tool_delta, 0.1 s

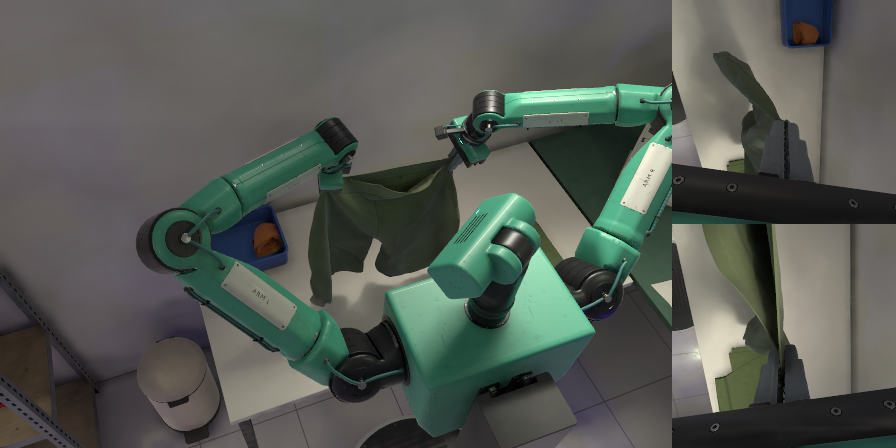R 275 1119 1011, -24 96 14, -41 -23 88, 3. L -35 1039 887, -12 94 31, -9 -33 94, 2. Base. Camera 1650, -1 80 60, 100 1 0

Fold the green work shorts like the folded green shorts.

R510502476493488504499 L513493508500500486498 B500500500
